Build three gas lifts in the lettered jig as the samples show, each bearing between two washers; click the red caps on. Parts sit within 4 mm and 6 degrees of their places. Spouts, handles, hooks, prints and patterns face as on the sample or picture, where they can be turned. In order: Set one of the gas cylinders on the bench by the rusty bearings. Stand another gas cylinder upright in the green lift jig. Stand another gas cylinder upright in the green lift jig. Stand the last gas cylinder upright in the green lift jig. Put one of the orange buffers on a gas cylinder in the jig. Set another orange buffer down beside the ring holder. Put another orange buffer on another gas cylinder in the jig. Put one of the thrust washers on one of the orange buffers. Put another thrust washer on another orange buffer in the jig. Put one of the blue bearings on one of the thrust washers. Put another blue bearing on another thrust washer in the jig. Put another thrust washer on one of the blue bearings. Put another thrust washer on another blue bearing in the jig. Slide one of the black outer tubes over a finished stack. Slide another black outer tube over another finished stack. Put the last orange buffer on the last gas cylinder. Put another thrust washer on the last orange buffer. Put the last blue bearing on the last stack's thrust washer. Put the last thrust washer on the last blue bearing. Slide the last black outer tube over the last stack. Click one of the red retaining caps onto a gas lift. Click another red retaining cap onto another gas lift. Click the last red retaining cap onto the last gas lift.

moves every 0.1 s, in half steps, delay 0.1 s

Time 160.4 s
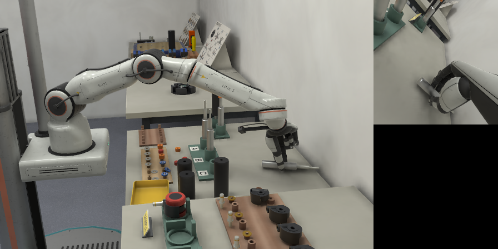C520 R581661600525597499518496598021t521546676i533589678m509588678r486559580l469559573e469568592

Rt501513497i499494499r500502499
Rt501513496i499493498m499494498 B499500500
Rt501514496i499492498m499493498 B491500500
B476500500
B460500500
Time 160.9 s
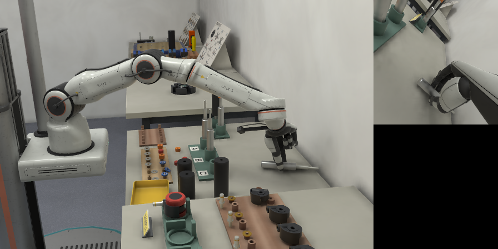C520 R578662599524597499518496598021t521546676i533588678m509587678r486561579l469559572e465568591

R494492500 B451500500
R496492501 B452500500
B459500500
B473500500
B489500500
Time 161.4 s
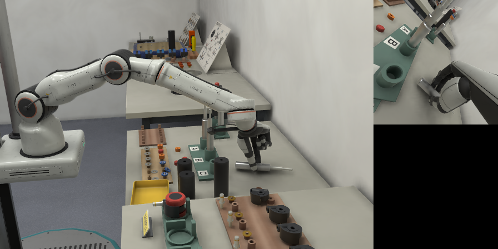C520 R554661596525597500518496598021t521546676i534588678m509587678r486561579l469559572e442568588

R502500501
hold
hold
hold
hold
